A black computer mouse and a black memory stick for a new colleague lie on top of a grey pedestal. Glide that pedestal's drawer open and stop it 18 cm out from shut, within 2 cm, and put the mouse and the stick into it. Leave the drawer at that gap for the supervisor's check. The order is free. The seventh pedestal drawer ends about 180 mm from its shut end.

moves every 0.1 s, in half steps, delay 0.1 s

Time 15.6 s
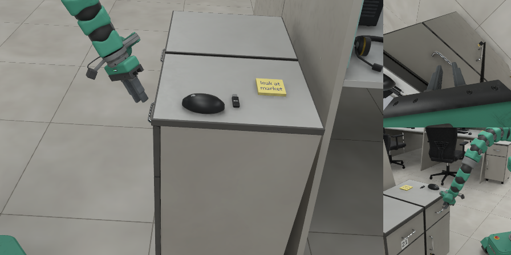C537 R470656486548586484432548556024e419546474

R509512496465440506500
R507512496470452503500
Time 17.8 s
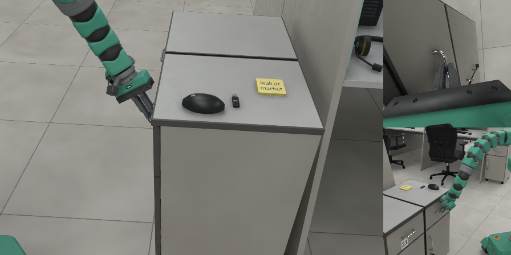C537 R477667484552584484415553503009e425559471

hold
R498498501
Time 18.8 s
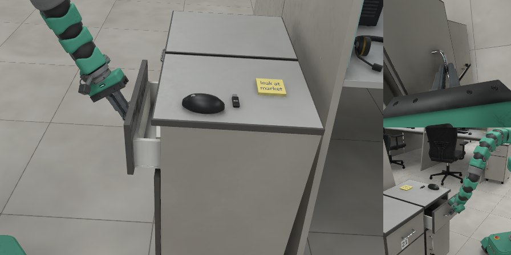C537 R456667485552584484415553504009e411556475

R418496500
R425496501
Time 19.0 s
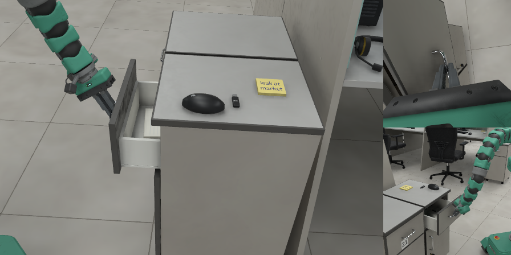C537 R447667485552584484415553504009e403555477

R436496500500498500500
R446496500
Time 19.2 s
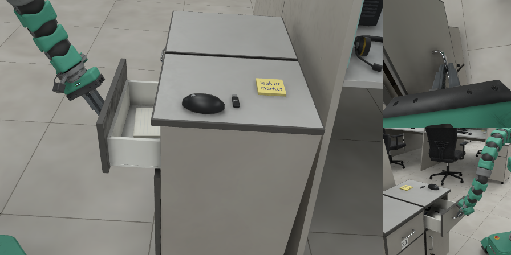C537 R439668486552584485415553504009e397555479

R460494500
R470494499
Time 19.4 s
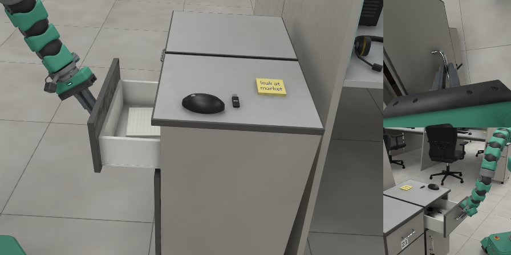C537 R434668486552584485415553504009e391555480

R484494499
hold
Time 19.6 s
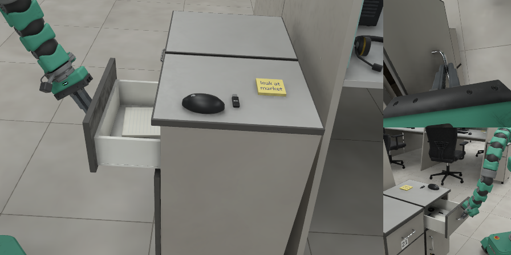C537 R432668486552584485415553504009e389554480

hold
R499496498500500500500
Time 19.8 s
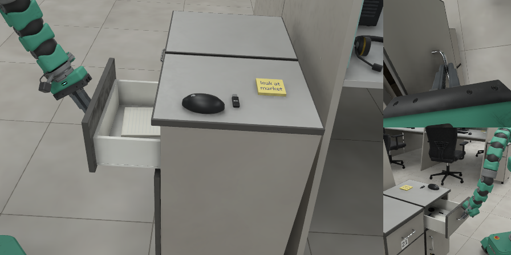C537 R432668486552584485415553504009e388554480

hold
hold
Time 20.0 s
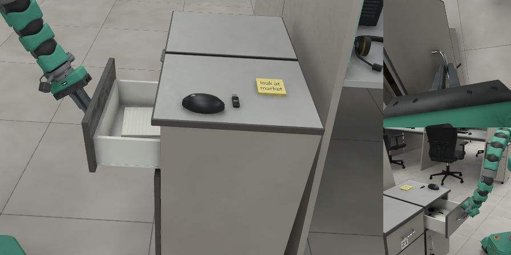C537 R432668486552584485415553504009e388554480

hold
hold
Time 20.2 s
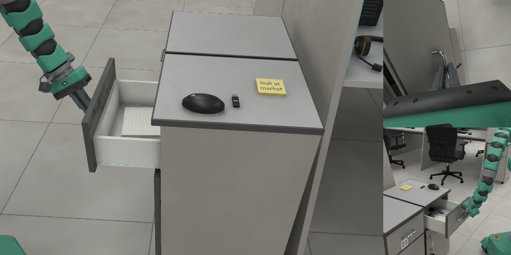C537 R432668486552584485415553504009e388554480

hold
hold
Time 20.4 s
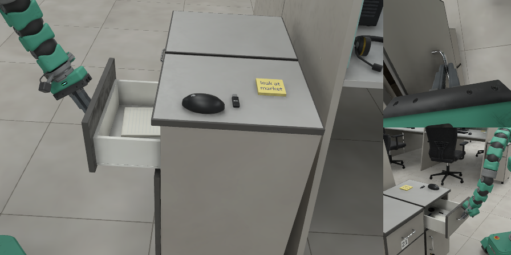C537 R432668486552584485415553504009e388554480

hold
R500496500500500500517
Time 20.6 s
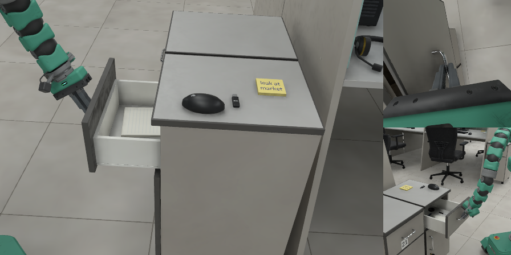C537 R432668486552584485415553504009e388554480

hold
hold
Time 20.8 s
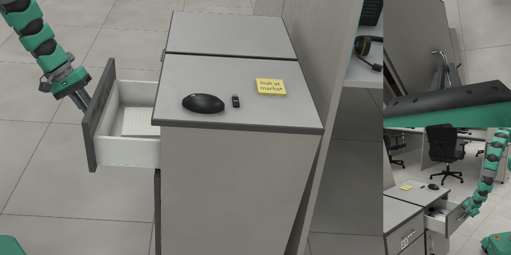C537 R432667486552584485415553504025e388554480

R499498498
hold
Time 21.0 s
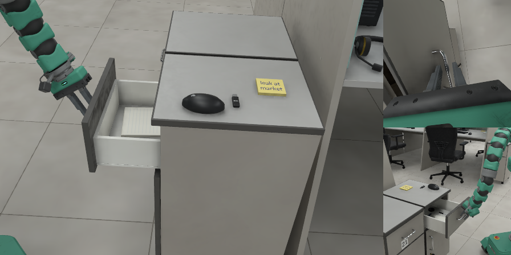C537 R432667486552584485415553504026e388554480

R493486499500500504500
R485464501499500512500
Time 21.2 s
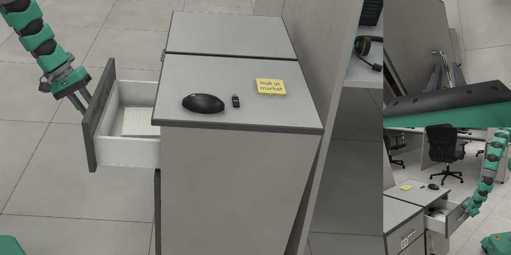C537 R432667486551584485415553504026e388554480

R483450502499500521500
R487450502501500529500
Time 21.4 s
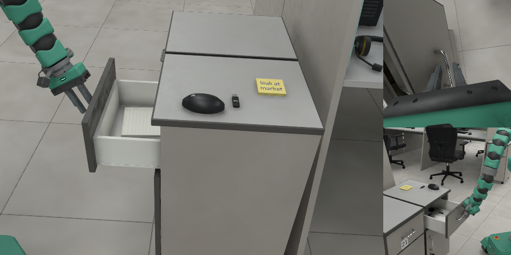C537 R430663486547587485412548503026e387550482

R490456503502500532500e549430509
R492458502502500530500e557434499
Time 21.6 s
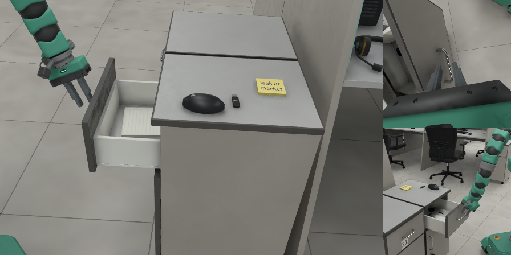C537 R429658486537592486408538503026e389542484

R490460503503500530500
R490458503502496530500
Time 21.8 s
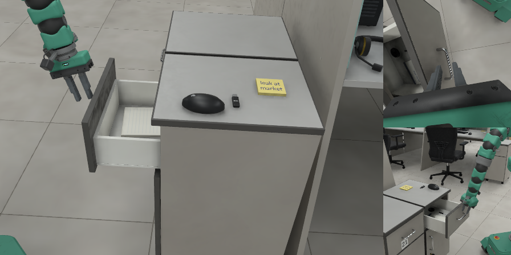C537 R428654486527595487404528503026e394535484

R491458500502492530500
R497458499499488530500
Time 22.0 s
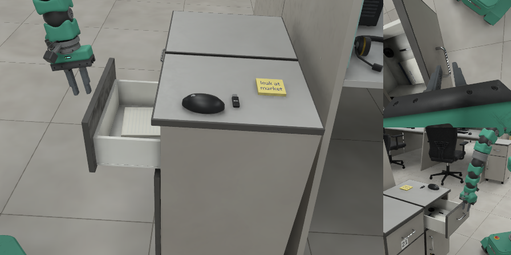C537 R427650487517598488401517502026e402529482

R513452500500486527500
R540454500499482521500
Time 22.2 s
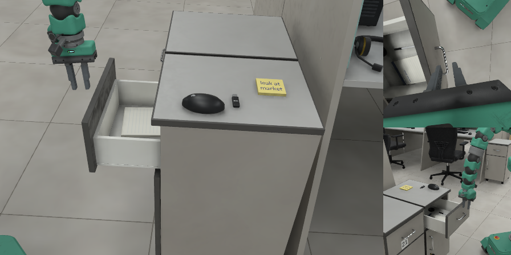C537 R427646487507599489400506497026e410524478

R572460501500476509500
R581472498499476503500
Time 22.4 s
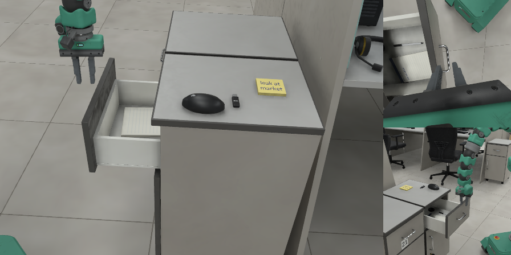C537 R433641486501599489400500490026e417521473

R577480498499482498500
R553490499499490498500
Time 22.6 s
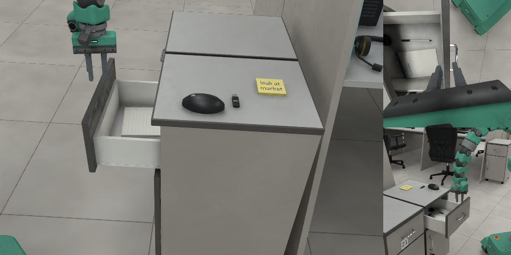C537 R442638486501599490402499482026e422520469

R525494501
hold
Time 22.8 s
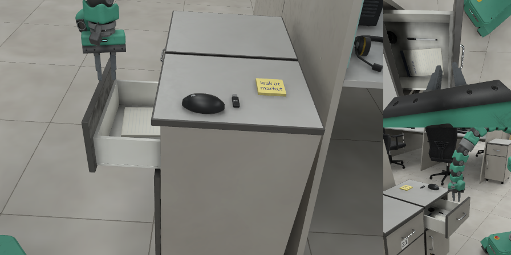C537 R447638486501599490402499479026e424521468

hold
hold
